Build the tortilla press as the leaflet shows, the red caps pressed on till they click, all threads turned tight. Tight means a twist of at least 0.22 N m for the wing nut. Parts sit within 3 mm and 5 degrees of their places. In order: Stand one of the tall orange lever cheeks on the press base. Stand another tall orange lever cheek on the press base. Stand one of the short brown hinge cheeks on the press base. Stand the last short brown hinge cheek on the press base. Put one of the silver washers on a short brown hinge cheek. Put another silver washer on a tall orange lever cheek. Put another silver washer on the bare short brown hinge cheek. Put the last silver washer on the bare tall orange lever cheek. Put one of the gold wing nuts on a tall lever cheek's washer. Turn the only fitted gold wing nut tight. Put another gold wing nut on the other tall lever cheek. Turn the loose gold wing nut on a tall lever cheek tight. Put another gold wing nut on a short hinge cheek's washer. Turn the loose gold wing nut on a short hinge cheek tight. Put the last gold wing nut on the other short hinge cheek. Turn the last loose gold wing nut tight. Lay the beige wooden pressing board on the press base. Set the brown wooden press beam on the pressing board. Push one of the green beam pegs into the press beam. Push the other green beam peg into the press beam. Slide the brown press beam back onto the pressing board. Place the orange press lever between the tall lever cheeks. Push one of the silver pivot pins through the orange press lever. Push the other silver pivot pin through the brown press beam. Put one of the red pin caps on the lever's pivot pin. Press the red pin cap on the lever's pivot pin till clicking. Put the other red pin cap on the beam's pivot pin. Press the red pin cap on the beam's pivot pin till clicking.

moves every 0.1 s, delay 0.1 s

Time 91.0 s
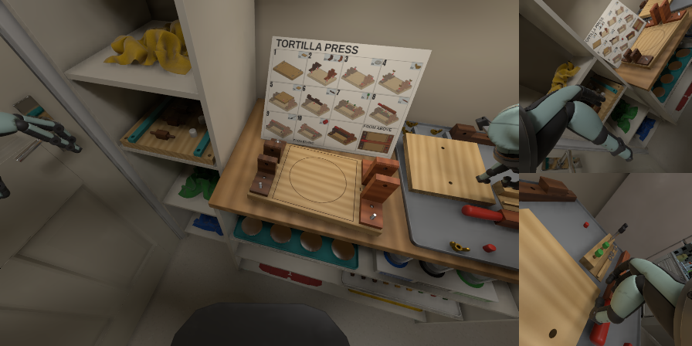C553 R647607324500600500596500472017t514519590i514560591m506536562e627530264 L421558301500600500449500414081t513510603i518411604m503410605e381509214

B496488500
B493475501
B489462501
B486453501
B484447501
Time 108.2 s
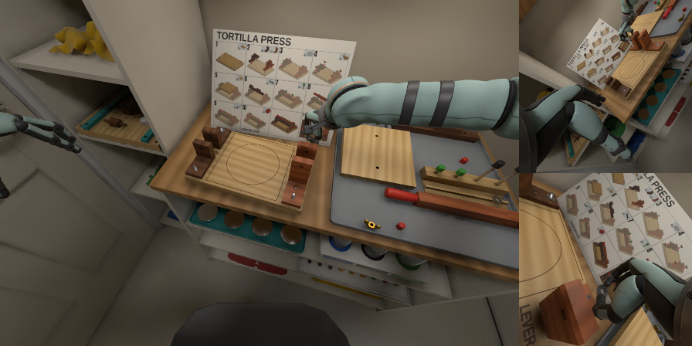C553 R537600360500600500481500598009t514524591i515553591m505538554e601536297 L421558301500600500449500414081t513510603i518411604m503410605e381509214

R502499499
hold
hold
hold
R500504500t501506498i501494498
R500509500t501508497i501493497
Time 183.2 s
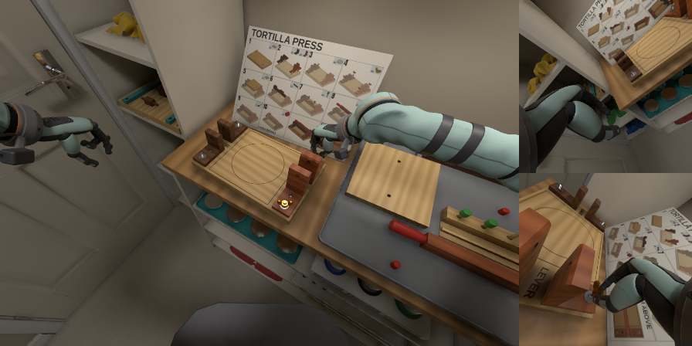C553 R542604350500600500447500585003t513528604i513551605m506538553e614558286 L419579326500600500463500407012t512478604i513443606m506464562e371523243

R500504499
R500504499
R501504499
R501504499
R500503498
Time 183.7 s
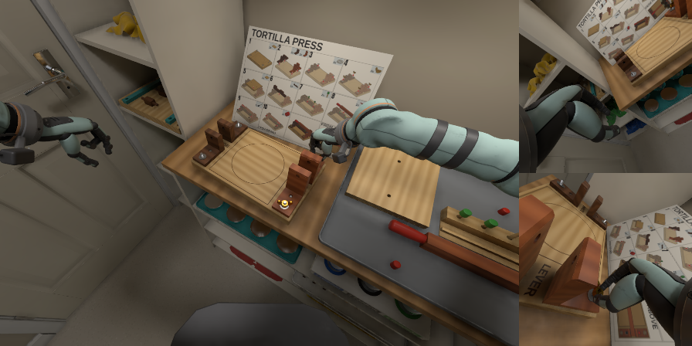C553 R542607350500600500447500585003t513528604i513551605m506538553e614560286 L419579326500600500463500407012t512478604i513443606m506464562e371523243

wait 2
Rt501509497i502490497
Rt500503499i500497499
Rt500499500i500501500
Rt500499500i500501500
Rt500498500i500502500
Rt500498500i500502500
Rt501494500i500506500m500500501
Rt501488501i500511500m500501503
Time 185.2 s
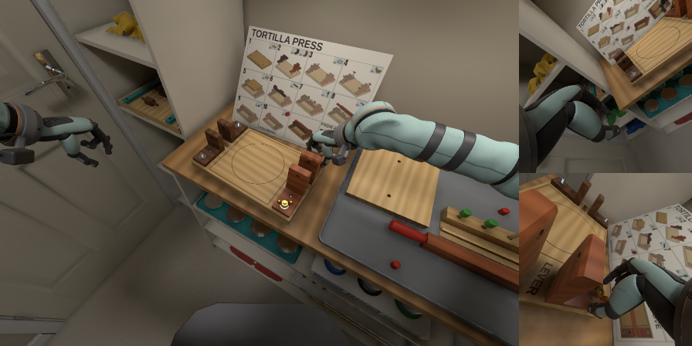C553 R542608350500600500447500585026t513513604i513567605m506536560e614560286 L419579326500600500463500407012t512478604i513443606m506464562e371523243

Rm499500501
hold
Rm500500501
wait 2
R503495496
R506492494
R514494496500497500500
R521497497500495500500
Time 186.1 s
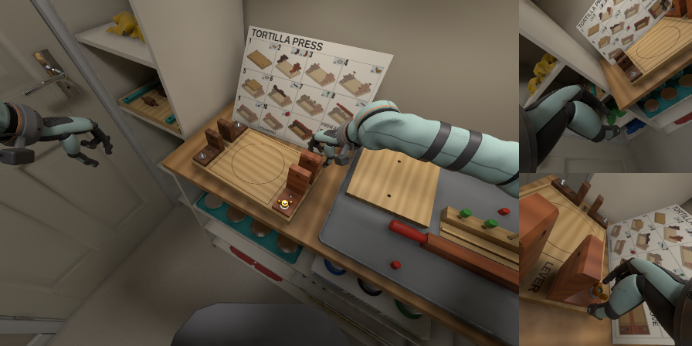C553 R543607348500600501447499585027t513512604i513567605m505537562e615559285 L419579326500600500463500407012t512478604i513443606m506464562e371523243

R520498491500494500500
R514499484500493500500
R503499481500493500500
R494499481499494500500i500497500
R485499488499494500500i500496500
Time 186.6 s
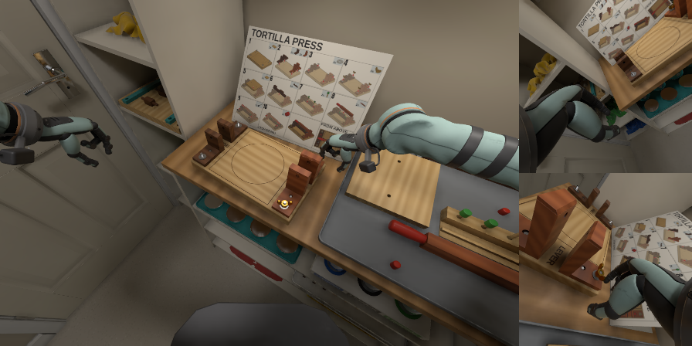C553 R550606343500600501438499578029t513512604i512570605m505537562e621557277 L419579326500600500463500407012t512478604i513443606m506464562e371523243

R480499497500493500500i501496500
R482499508500493500500i502497500
R488499517500493500500
R499499520500493500500i501503500
R509500520500494500500i500506500
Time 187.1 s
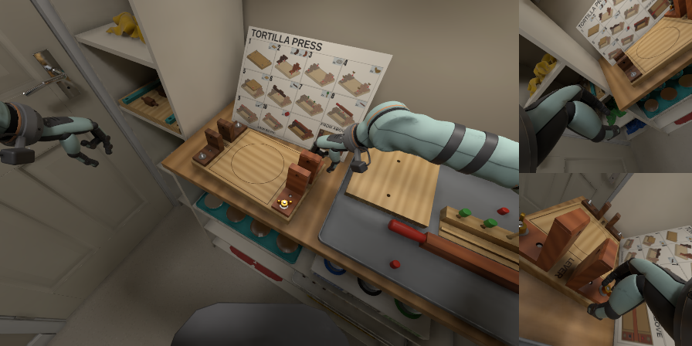C553 R542606344500600500428500570024t513512604i513561605m505537562e617559283 L419579326500600500463500407012t512478604i513443606m506464562e371523243

R518500513500494500500i499507501
R523499504501494500500i498510501
R522500494501494500500i498508501
R516500485500494500500i498501500
R504499480500494500500i498497500e508494491
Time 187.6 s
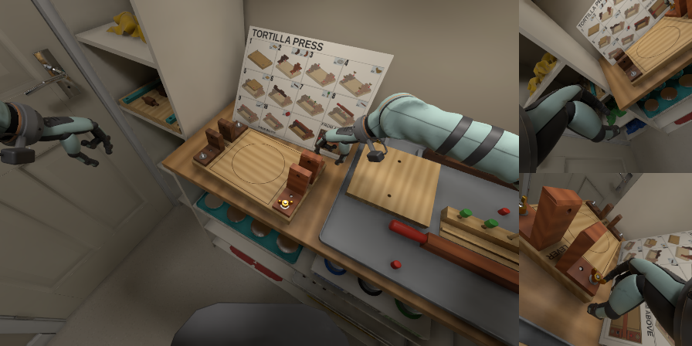C553 R551607348500600500420499560030t513512604i513573605m505537562e619559281 L419579326500600500463500407012t512478604i513443606m506464562e371523243

R493499480500494499500i499494500
R484499488499494499500i501492500
R479499498499493500500i502492500
R482499508500493500500i502494500
R488499517500493500500
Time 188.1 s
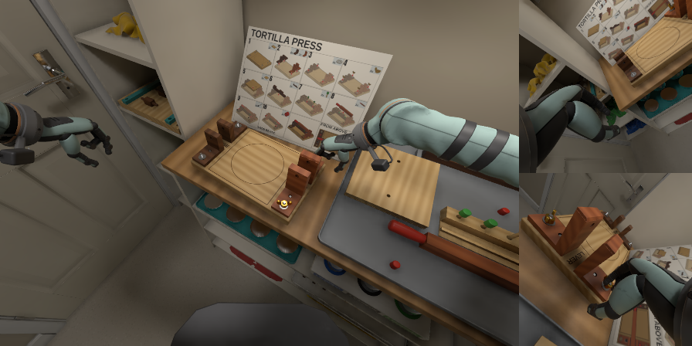C553 R546607342500600500414500551026t513512604i511565605m505537562e618558281 L419579326500600500463500407012t512478604i513443606m506464562e371523243

R499499521500493500500i501503500
R510499520500494500500i500506501
R518499513501494500500i499508501
R523500504501494500500i498508501
R521500492500494500500
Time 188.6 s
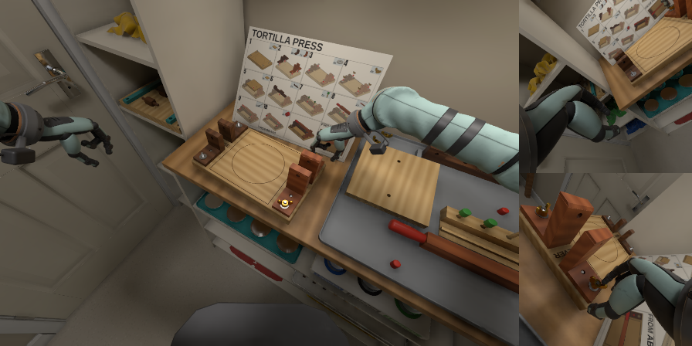C553 R548607351500600500408500539027t513512604i514567606m505537562e614561286 L419579326500600500463500407012t512478604i513443606m506464562e371523243

R513499483500494500500
R502499480500494500500i500495499
R491499481500493500500i501494499
R483499490500493499500i501494500
R479499500500493499500i502497500
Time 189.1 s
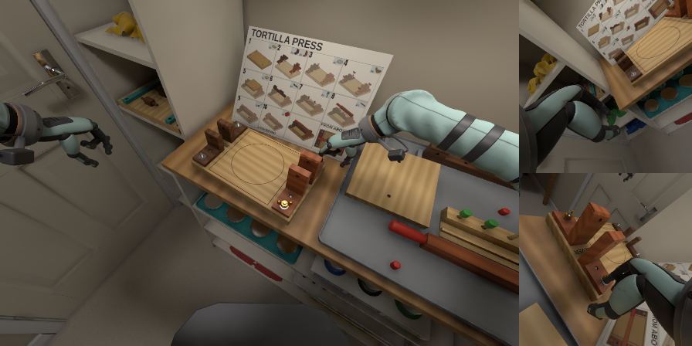C553 R551607344499600500404499527027t513512604i511568605m505537562e617561281 L419579326500600500463500407012t512478604i513443606m506464562e371523242

R482499511500493500500
R489499520499494500500i501503500
R501499521500494500500i500505501
R511499519501494500500i499507501
R518499511500494500500i498508501
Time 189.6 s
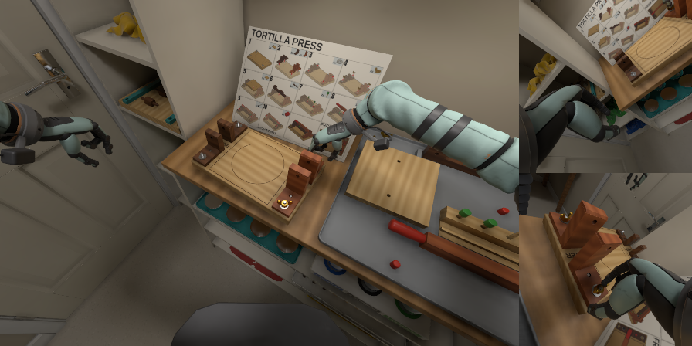C553 R545607350500600500401500515024t513512604i515561605m505537562e609563290 L419579326500600500463500407012t512478604i513443606m506464562e371523243

R522500501500494500500
R518499490501494500500i498499500
R511499482500494499500i499495500
R500499480500494499500i500493500
R490499482500493500500i502492500
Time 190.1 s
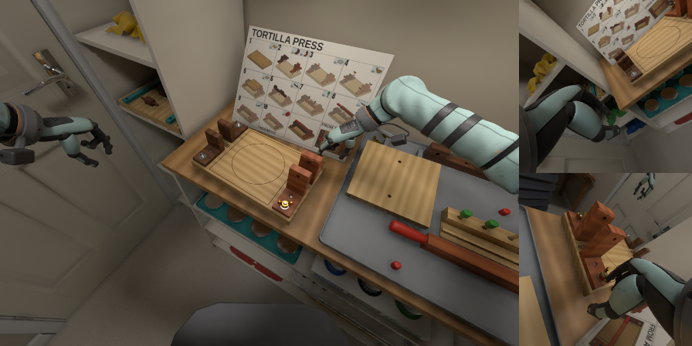C553 R553607349500600500400500503030t513512604i510573605m505537562e611563287 L419579326500600500463500407012t512478604i513443606m506464562e371523242

R482499490500493500500i502493500
R479499501500493500500i502498500
R483499513499493500500
R490499520500493500500i501505501
R501499521500494500500i499506501
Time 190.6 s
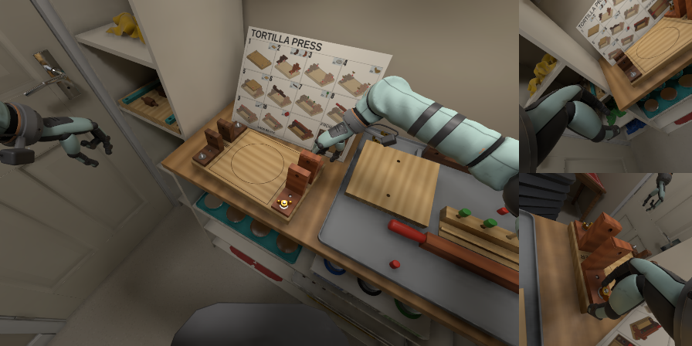C553 R545607348500600500401500490024t513512604i514561605m505537562e606564292 L419579326500600500463500407012t512478604i513443606m506464562e371523243

R511499519500494500500i498509501
R518500511501494499500i498507500
R521500499501494499500i498501499
R517499488501494500500i499497500
R512498482500495500500i500494500
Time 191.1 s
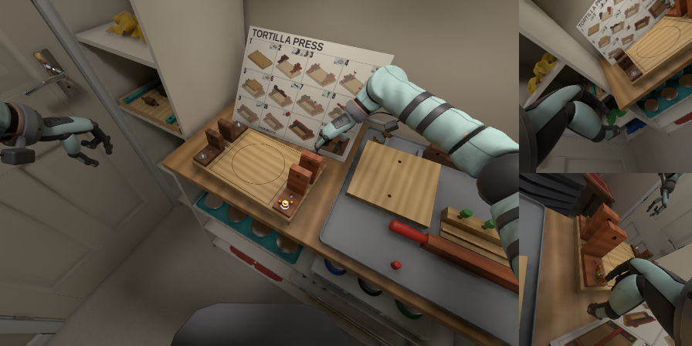C553 R551608355500600500403500477030t513512604i512573605m505537562e601563296 L419580326500600500463500407012t512478604i513443606m506464562e371523242

R510498487500496500500i501493500
R509499493i502492500
R500499488i502495500
R489499481i501499500
R480498485e502499499
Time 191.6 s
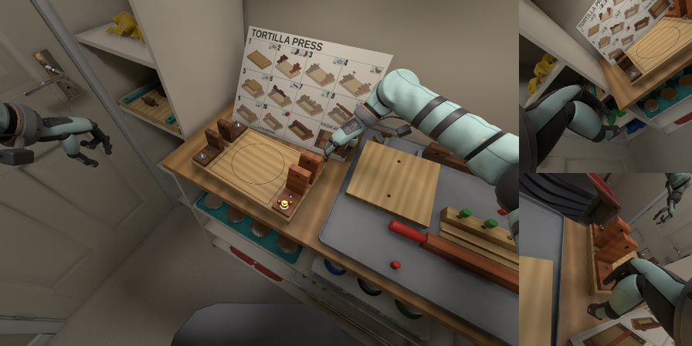C553 R554608349500600500404500472026t513512604i512565605m505537562e606564292 L419579326500600500463500407012t512478604i513443606m506464562e371523243

R475498494i500502500
R477499506i500501500
R481499515500499500500
R490499511500491500500
R498499502500484500500t500503500i500497500
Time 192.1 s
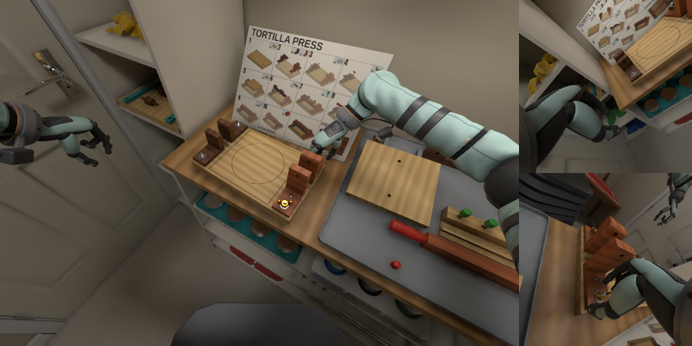C553 R543607349500600500404500471027t513512604i513566605m505537562e601563296 L419579326500600500463500407012t512478604i513443606m506464562e371523243

R501501498500489500500
R501503498t500508499i500493499m500500498
Rt500504500i500496500m499500500
Rt500508500i500492500
Rt500500501i500500501m500500501
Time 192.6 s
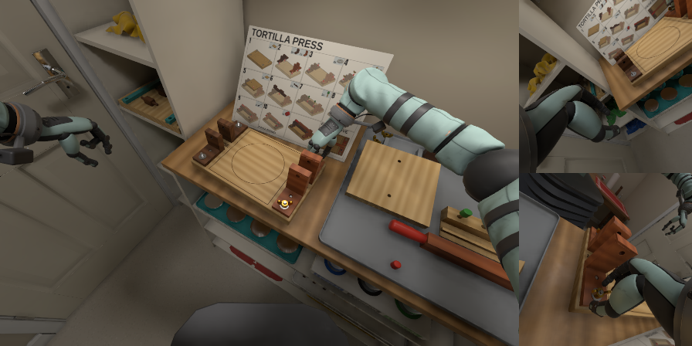C553 R542609349500600500410500457018t513518604i513561605m505537561e596564298 L419579326500600500463500407012t512478604i513443606m506464562e371523242

Rt500505499i501495499m500500499
Rt500502500i500497500m500500501
Rt500504500i500496500
Rm500500501
Rt499500500i499500500
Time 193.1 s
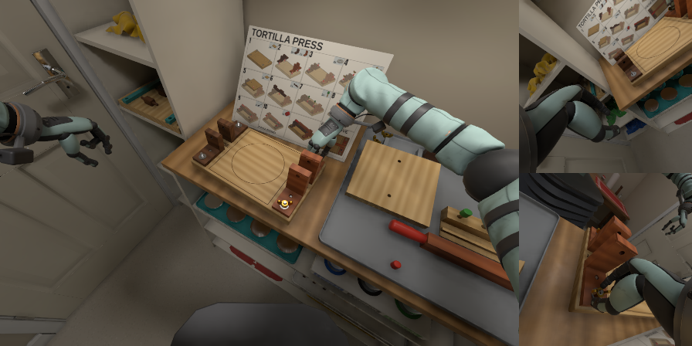C553 R542609349500600500410500457010t513523604i513556605m505536563e596564298 L419579326500600500463500407012t512478604i513443606m506464562e371523242

Rt500504499i500495499m500500499
Rt500501500i500498500m501500500
Rt500502500i500498500m500500499
Rt500505499i501495499m500500498
R501499499t501509497i502491497m500500497
Rm500500497
Rt500504499i500494498m500500497
Rm500500497
hold
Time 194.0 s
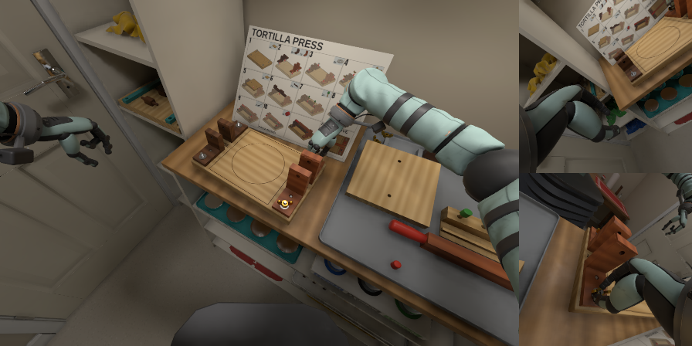C553 R542609349500600500410500457003t513529603i514552605m505537559e596564298 L419579326500600500463500407012t512478604i513443606m506464562e371523242

R501499499t500505499i501493498m500500497
R501499499501502500500t501506499i501492498
R501499499501512500500m500500498
R501499499500523500500m500501498
R501499499500528501500t501507498
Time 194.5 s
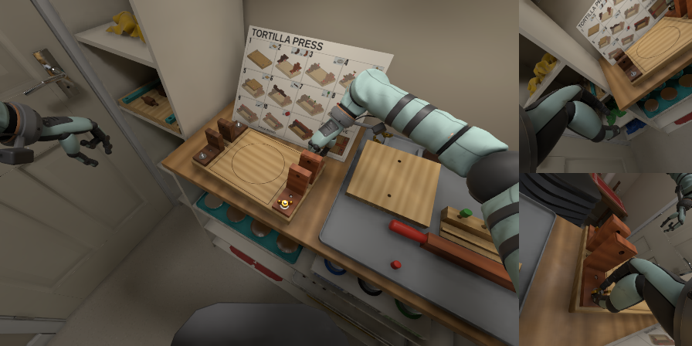C553 R542609349500600500407501464003t513528604i513552605m505537555e598564297 L419579326500600500463500407012t512478604i513443606m506464562e371523243

R501499499500529501500t501505498i501493498
R501499499500529500500t502503499i501495499
R501499499500529500500t503501499i501497499
R501499499500529501500t503502500i500496499m500500501
R501499499500529501500t503503499i500495498
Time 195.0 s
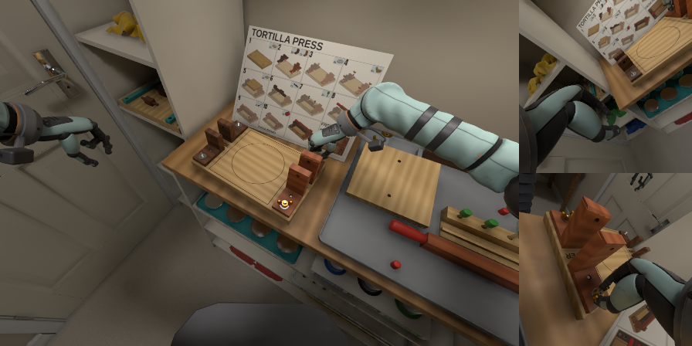C553 R542609349501600500402501518004t511528603i514552605m505538553e609564290 L419579326500600500463500407012t512478604i513443606m506464562e371523243

R501499499500530500500t503507499i500492498
R502499499500530500500t504508498i501491497
R502499499501529500500m500500499
R501499500501529500500t505507498
R501499500500530501500t506506499i500492498
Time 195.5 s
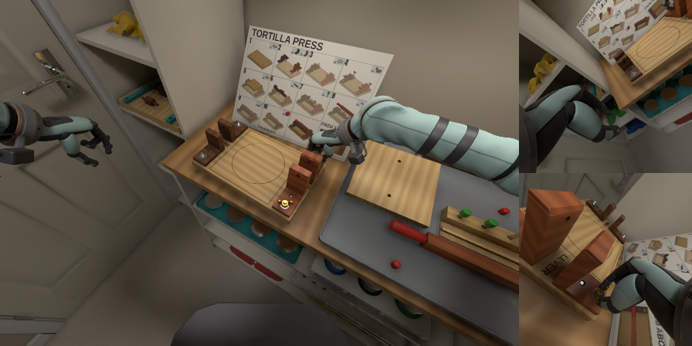C553 R542609349501600500426500567003t508529603i514552605m505538554e614560286 L419579326500600500463500407012t512478604i513443606m506464562e371523243

R501499499500530501500
R501499499500529500500t507507499
R501499500500528499500t507506499i499493498
R501499500500522499500t508504500i499495499
R502499500501514500500t508502500i498497499m500500501
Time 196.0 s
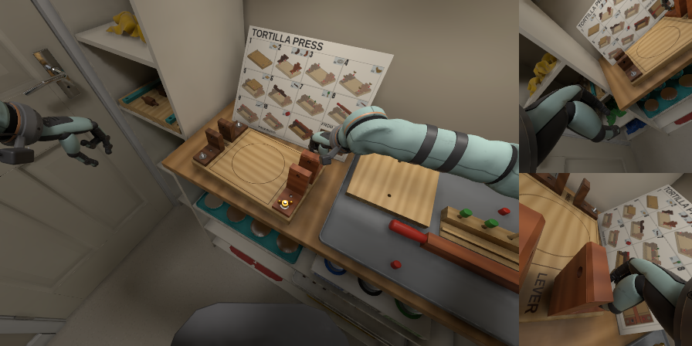C553 R541609349500600500471500596002t505529603i515551605m506538553e612560288 L419579326500600500463500407012t512478604i513443606m506464562e371523243

R502499499500511500500t510500501i498499499m500500502
R502499499500511500500i498500499m500499503
R501499499500511500500t511500502i498501500m500499503
R501499499500510500500m500499503
R501499499500510500500t512499502m500500503
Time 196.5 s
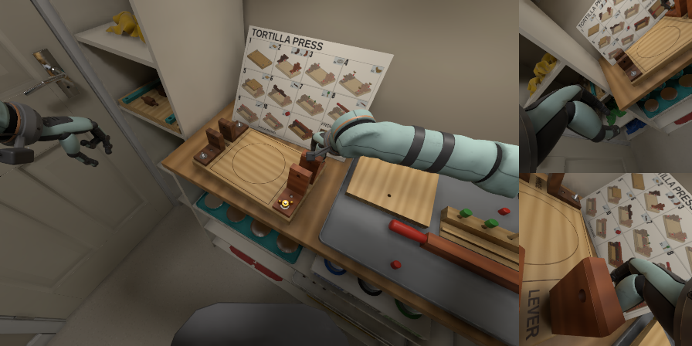C553 R541609349500600500493500600003t501528602i515550604m505537556e609560290 L419579326500600500463500407012t512478604i513443606m506464562e371523243

R501499500500511499500
R501499500500511499500i498502500m500500502
R500499499501511500500
R500499499501511500500
R501499500500510500500m500500501
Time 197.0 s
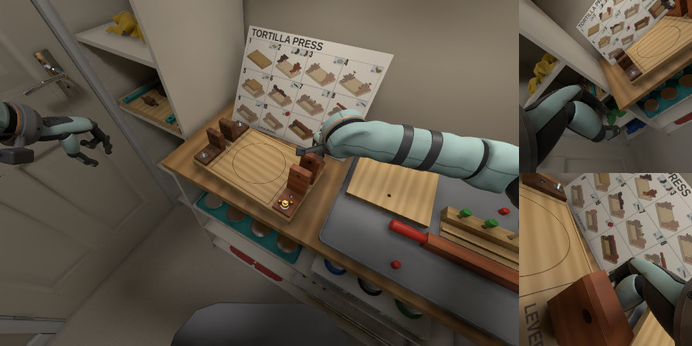C553 R541609349500600500511500599003t498527602i515549604m505536560e606560293 L419579326500600500463500407012t512478604i513443606m506464562e371523243

R501499499500497500500
Ri498504501
hold
hold
hold
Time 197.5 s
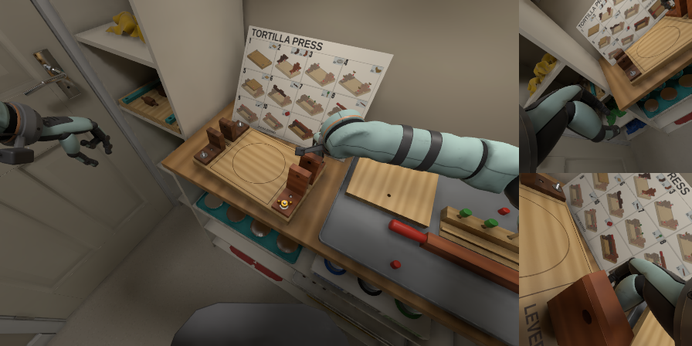C553 R541609349500600500510500599003t499527603i515549604m505536560e606560293 L419579326500600500463500407012t512478604i513443606m506464562e371523243

R501499499501481500500t513500502
R502500499500461500500t513498502i499505501m500500501
R503500499500454500500t511496501i498507501m500500502
R503498500501456500500i499506501
R502486500501474501500t504496500i499505500
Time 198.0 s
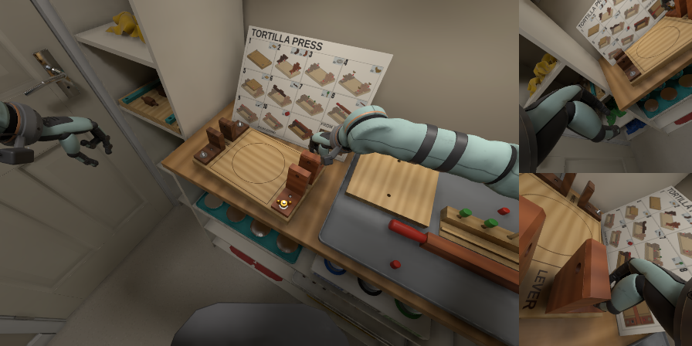C553 R541609349501600499456501590009t510524604i513554605m505536562e612560287 L419579326500600500463500407012t512478604i513443606m506464562e371523243

R505475498500494501500
R519470492499509502500
R535471488498519504500
R547479495498525505500
R553487507498528505500
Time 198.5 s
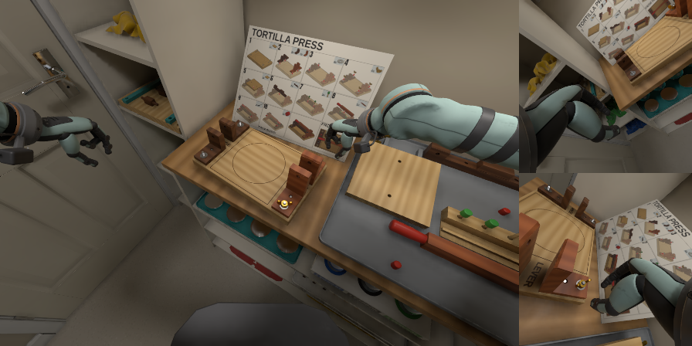C553 R553596346496600499460499592013t513521604i513558605m506536562e620551280 L419579326500600500463500407012t512478604i513443606m506464562e371523243

R553493517498528506500
R551499523499527506500
R548504527500526505500
R545507529501526505500
R541512532501527505500
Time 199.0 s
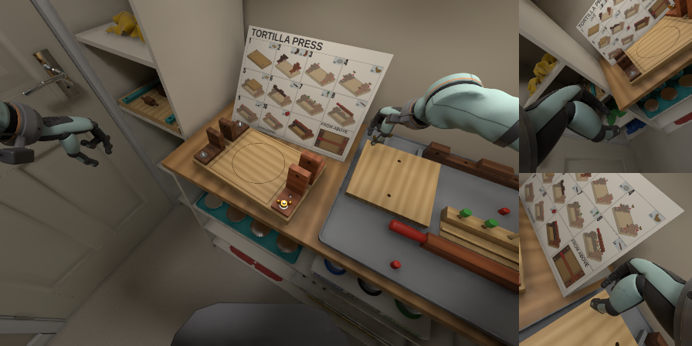C553 R580596358484599502512500599013t513521604i513558605m506536562e626547271 L419579326500600500463500407012t512478604i513443606m506464562e371523243

R537517535502527504500
R533521536503526504500e485516521
R528524533503523503500
R517524522502515502500
R507522510501508500500
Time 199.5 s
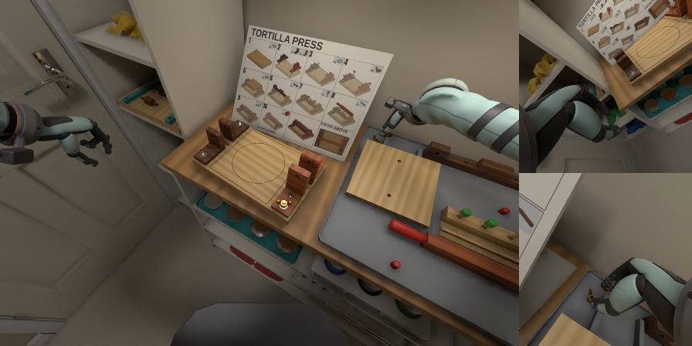C553 R599607377478597513555501583013t513521604i513558605m506536562e620554280 L419579326500600500463500407012t512478604i513443606m506464562e371523242

R502512502
R500503499
R499499499501500500500
R500499499
R500499499
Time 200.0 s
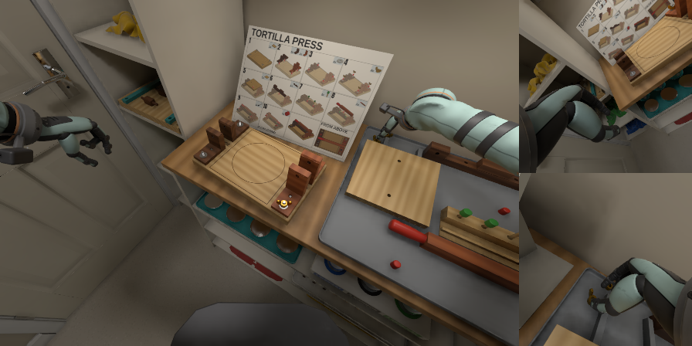C553 R600612379479597515559500581013t513521604i513558605m506536562e618558282 L419579326500600500463500407012t512478604i513443606m506464562e371523243

hold
hold
hold
R499498499
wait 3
R500507498
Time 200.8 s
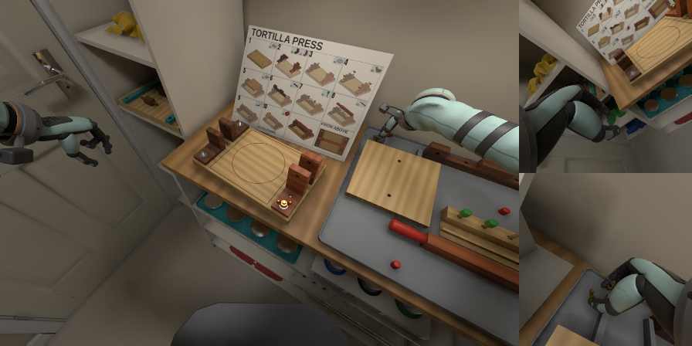C553 R600612379479597515559500581013t513521604i513558605m506536562e618558282 L419579326500600500463500407012t512478604i513443606m506464562e371523242

R501515498
R501516499
R500512499
R499506498
hold
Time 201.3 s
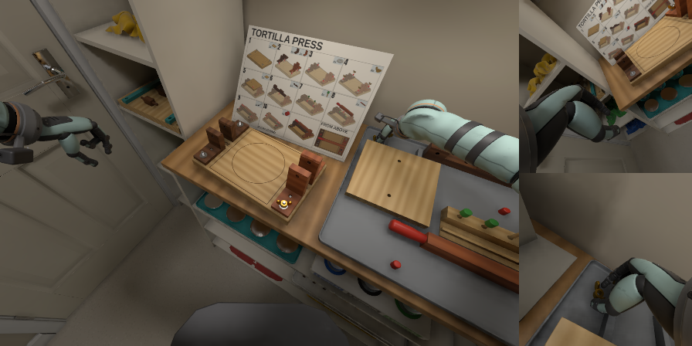C553 R600619378479597515559500581013t513521604i513558605m506536562e617562282 L419579326500600500463500407012t512478604i513443606m506464562e371523242

R501498499
Rt500503500i500498500
Rt500508500i500493500
Rt500503500i500496500
Rt500505499i501495499m500500499
Rt499502500i500497500m499500500
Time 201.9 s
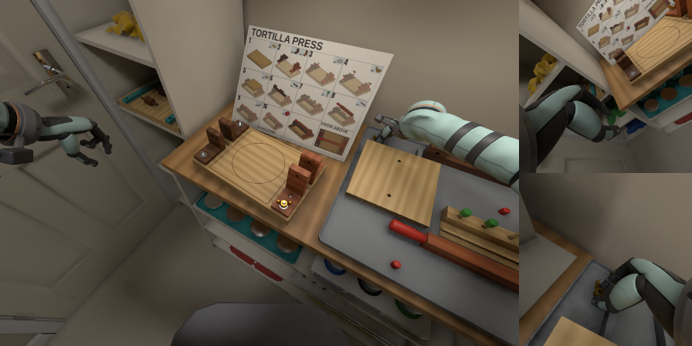C553 R600619378479597515559500581006t513526604i513553605m506536562e617562282 L419579326500600500463500407012t512478604i513443606m506464562e371523242

Rt500503500i500497500
Ri500498499
Rt501506498i501494498m500500498
Rm501500497
Rt501508498i501493498
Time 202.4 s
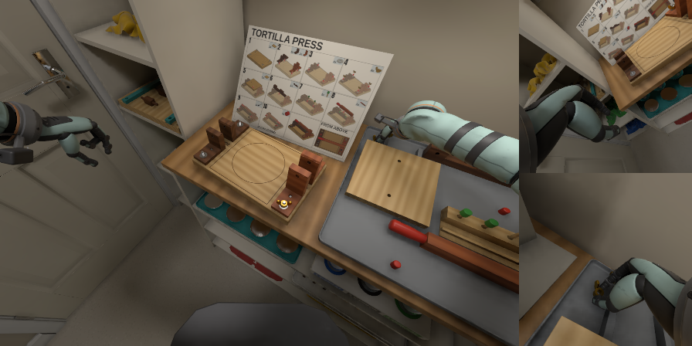C553 R600619378479597515559500581004t513527604i513552605m505536562e617562282 L419579326500600500463500407012t512478604i513443606m506464562e371523243

Rm500500497
Ri501493498m500500497
Rt501505499i501495499
R500496499m500500497
R499485498
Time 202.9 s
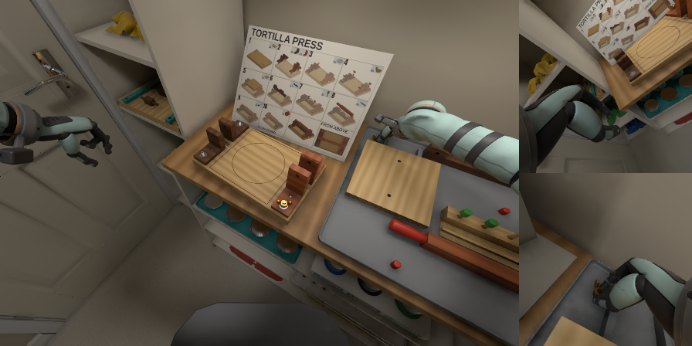C553 R600619378479597515559500581003t513528604i513551605m505537557e617562282 L419579326500600500463500407012t512478604i513443606m506464562e371523242

R497472496500498500500
R488464485500490500500
R478460474500482500500
R472459469500477500500t500506498i500493498m500501499
R469460468499475501500t501508498i501492498
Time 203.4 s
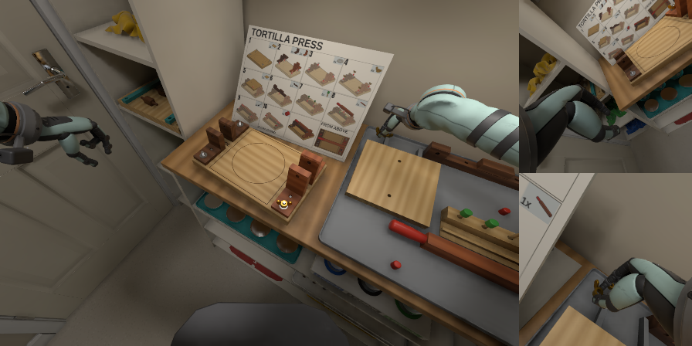C553 R595605372478597513547499588004t513528604i513551605m505537555e622554277 L419579326500600500463500407012t512478604i513443606m506464562e371523242

R462466469499474501500t500509497i501491497m500501498e508480488
R455474472499473501500t501510497i502490497e503486495
R450483476499474501500t501511496i502488496
R446491480499474500500t501512496
R443501486500474500500t501513496i502487496
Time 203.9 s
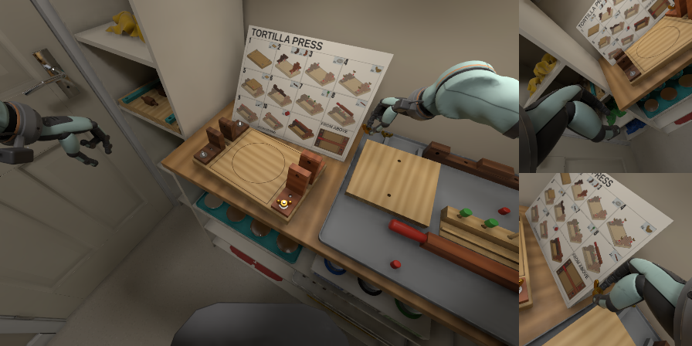C553 R572589357474597500500500600003t513528604i513550605m505538553e626545272 L419579326500600500463500407012t512478604i513443606m506464562e371523243

R442508494500474501500
R445515504499474501500i502487495
R451519511500475501500
R462518512500480501500
R475514510500487500500
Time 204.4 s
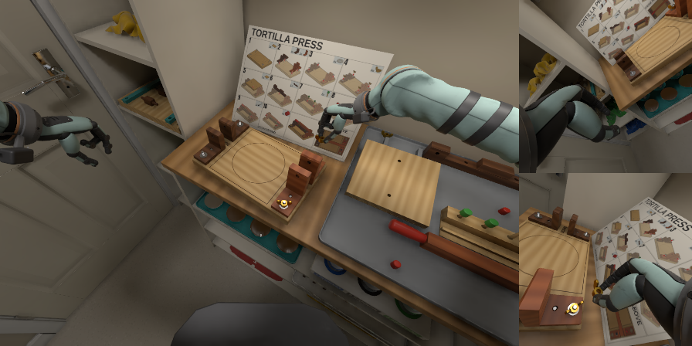C553 R542595356478597488452500588003t513528604i513550605m505538553e614555287 L419579326500600500463500407012t512478604i513443606m506464562e371523243

R488507505501494500500
R497501500501498501500
R501499499
hold
hold
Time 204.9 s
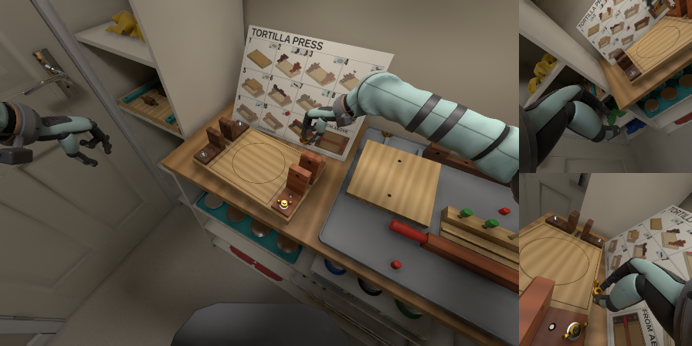C553 R535599359479597485442500581003t513528604i513550605m505538553e607559292 L419579326500600500463500407012t512478604i513443606m506464562e371523242

B504506500
B510516500
B516527499
B521537499
B526545499
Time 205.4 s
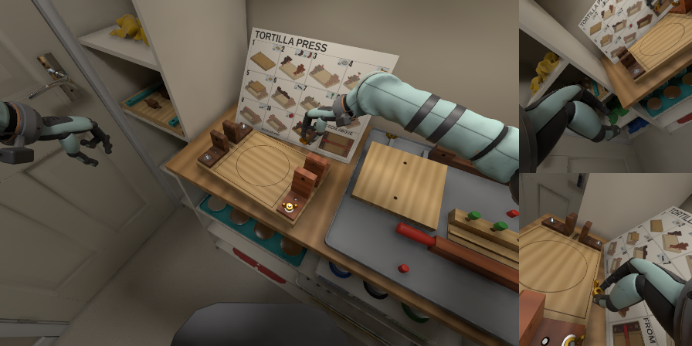C553 R534599360478596485442499581003t513528604i513550605m505538553e604560294 L418578326499600500463500407012t512478604i513443606m506464562e369523244

B529549500
B530552500
B530552499
B529549499
B526543499
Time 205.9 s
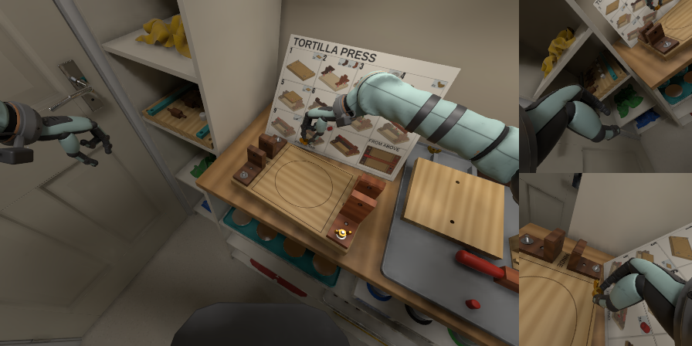C553 R535599359479597485442500581003t513528604i513550605m505538553e607559292 L419579326500600500463500407012t512478604i513443606m506464562e371523242

B521536499
B516527500
B509516500
hold
hold
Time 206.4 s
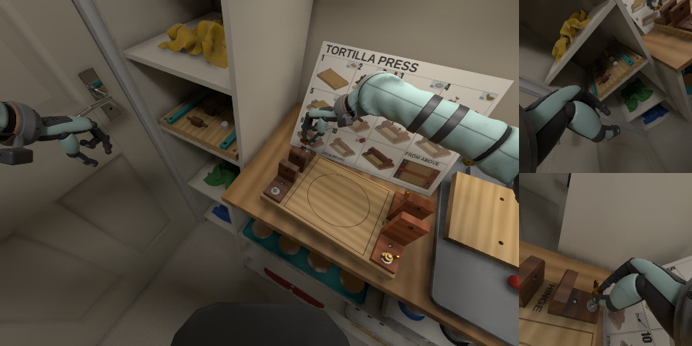C553 R536599358479597485442500581003t513528604i513550605m505538553e610559290 L420579325500600500463500407012t512478604i513443606m506464562e373523241

hold
hold
hold
hold
hold
